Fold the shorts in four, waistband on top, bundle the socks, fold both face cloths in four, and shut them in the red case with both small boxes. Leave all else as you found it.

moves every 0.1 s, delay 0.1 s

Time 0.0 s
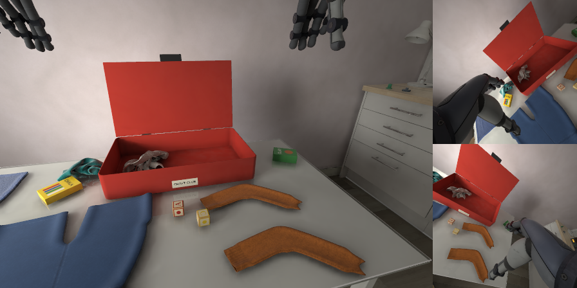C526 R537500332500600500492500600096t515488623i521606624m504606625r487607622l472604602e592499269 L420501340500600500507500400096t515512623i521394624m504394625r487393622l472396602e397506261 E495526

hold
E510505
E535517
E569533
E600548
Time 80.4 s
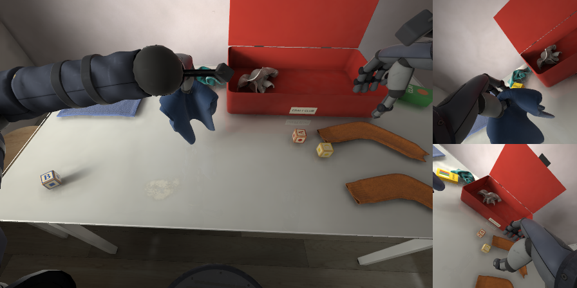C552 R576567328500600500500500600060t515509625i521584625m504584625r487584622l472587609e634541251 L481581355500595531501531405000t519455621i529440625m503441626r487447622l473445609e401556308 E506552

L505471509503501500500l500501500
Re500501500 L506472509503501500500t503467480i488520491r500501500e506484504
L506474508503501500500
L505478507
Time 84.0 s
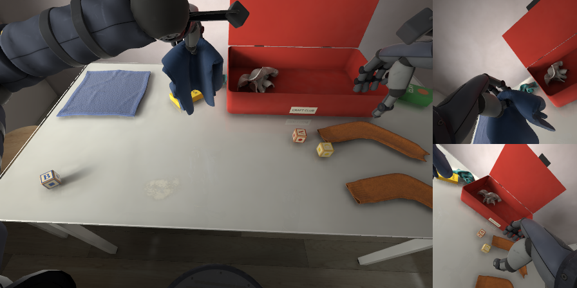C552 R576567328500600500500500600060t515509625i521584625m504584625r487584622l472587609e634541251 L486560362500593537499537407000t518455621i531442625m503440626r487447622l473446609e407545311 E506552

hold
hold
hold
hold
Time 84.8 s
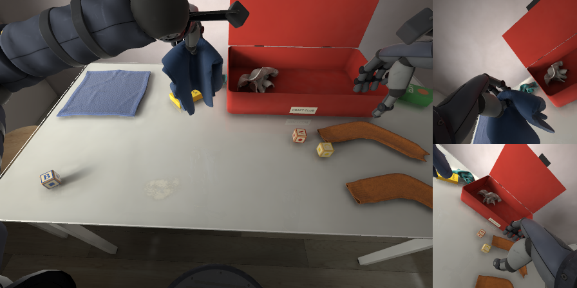C552 R576567328500600500500500600060t515509625i521584625m504584625r487584622l472587609e634541251 L486560362500593537499537407000t518455621i531442625m503440626r487447622l473446609e407545311 E506552

B500500497
B500500491
B500500484
B500500476
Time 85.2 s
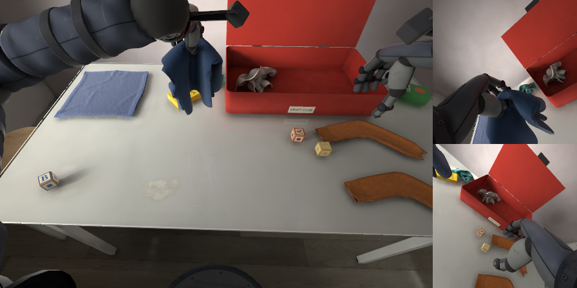C552 R576567327500600500500500600060t515509625i521584625m504584625r487584622l472587609e634541251 L486561362500593537499537407000t518455621i531442625m503440626r487447622l473446609e407545311 E506552

L502499499 B500500469
R501500499500501500500 B500500463
L501499500 B500500457
B500500451
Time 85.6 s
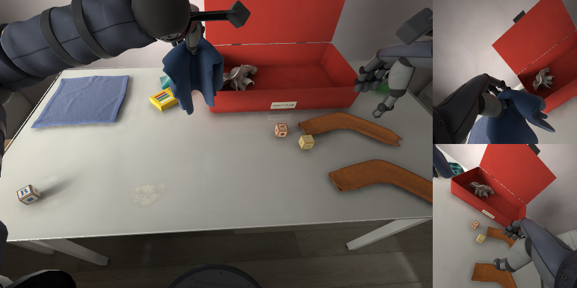C552 R576567327500600500501500600060t515509625i521584625m504584625r487584622l472587609e634541253 L486560362500593537499537407000t518455621i531442625m503440626r487447622l473446609e406545310 E506552

B500500445
L501499499 B500500440
R501500499 B500500435
B500500431
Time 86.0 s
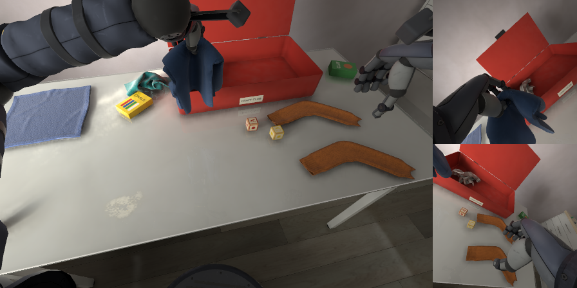C552 R576567327500600500501500600060t515509625i521584625m504584625r487584622l472587609e634541251 L486560362500593537499537407000t518455621i531442625m503440626r487447622l473446609e408545311 E506552

B500500427
B500500423
B500500420
L501500500 B500500417
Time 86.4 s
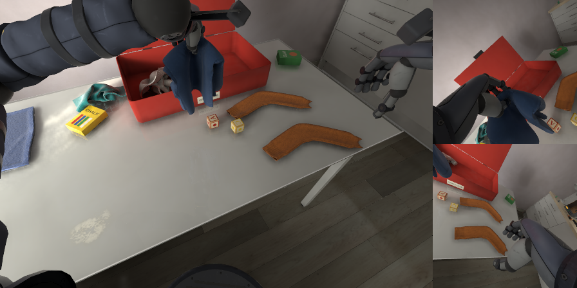C552 R577567327500600500501500600060t515509625i521584625m504584625r487584622l472587609e633541254 L486560362500593537499537407000t518454621i531442625m503440626r487447622l473446609e405545309 E506552

B500500415
B500500414
R500499499 L500499499 B500500414
R500499499 B500500413
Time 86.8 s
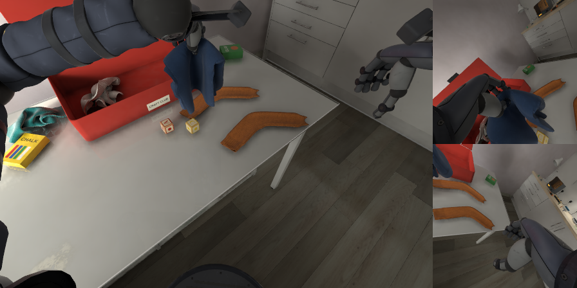C552 R577567327500600500501500600060t515509625i521584625m504584625r487584622l472587609e633541255 L486561362500593537499537407000t518454621i531442625m503440626r487447622l473446609e405545308 E506552

B500500413
B500500414
B500500416
B500500419
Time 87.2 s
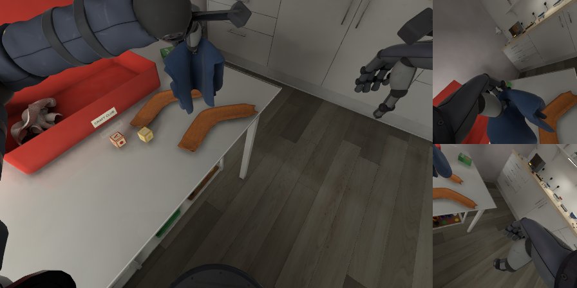C552 R577567327500600500501500600060t515509625i521584625m504584625r487584622l472587609e633541255 L486561362500593537499537407000t518454621i531442625m503440626r487447622l473446609e405545309 E506552

B500500421
B500500424
B500500428
B500500433
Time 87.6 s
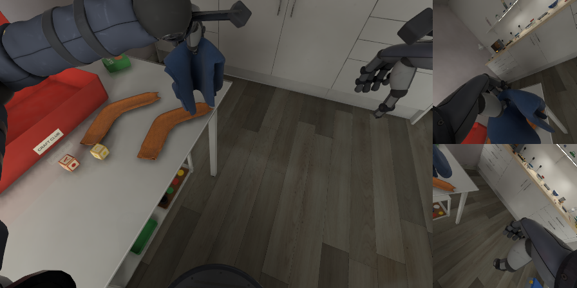C552 R577567327500600500501500600060t515509625i521584625m504584625r487584622l472587609e633541254 L486560362500593537499537407000t518454621i531442625m503440626r487447622l473446609e406545309 E506552

B500500438
R499500500 B500500443
L499499499 B500500448
B500500453
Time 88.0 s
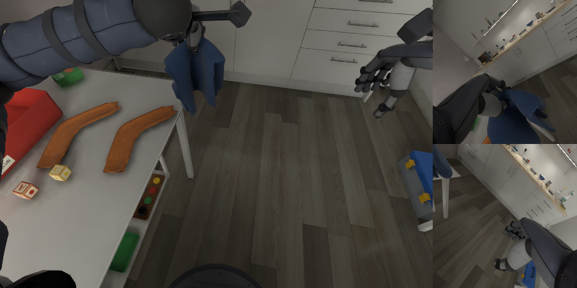C552 R577567327500600500501500600060t515509625i521584625m504584625r487584622l472587609e634541253 L486560362500593537499537407000t518454621i531442625m503440626r487447622l473446609e406545310 E506552

R499499500 L499499500 B500500460
B500500467
L498500500 B500500473
R499500500 B500500480
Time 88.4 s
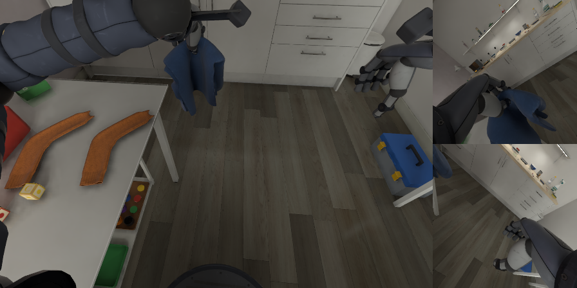C552 R576567327500600500501500600060t515509625i521584625m504584625r487584622l472587609e634541252 L486560362500593537499537407000t518454621i531442625m503440626r487447622l473446609e407545311 E506552

B500500487
R499500501 L499499500
B504500498
B514500500
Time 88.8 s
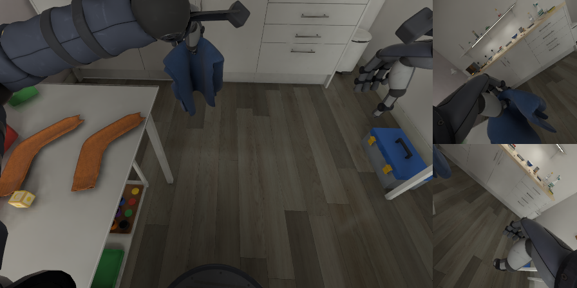C552 R576567328500600500501500600060t515509625i521584625m504584625r487584622l472587609e634541251 L486560362500593537499537407000t518454621i531442625m503440626r487447622l473446609e408545311 E506552

B526500500
B537500500
B547500500
L500501501 B555500499
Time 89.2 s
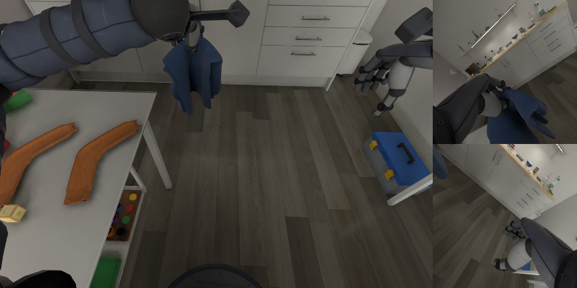C552 R576567328500600500501500600060t515509625i521584625m504584625r487584622l472587609e634541249 L486560363500593537499537407000t518454621i531442625m503440626r487447622l473446609e407545309 E506552

B561500499
B565500499
B567500499
B567500499
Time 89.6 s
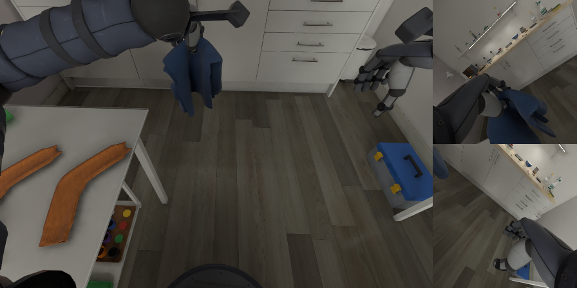C552 R576567328500600500501500600060t515509625i521584625m504584625r487584622l472587609e634541248 L486560362500593537499537407000t518454621i531442625m503440626r487447622l473446609e407545308 E506552

B564500498
B559500499
B553500499
B545500499
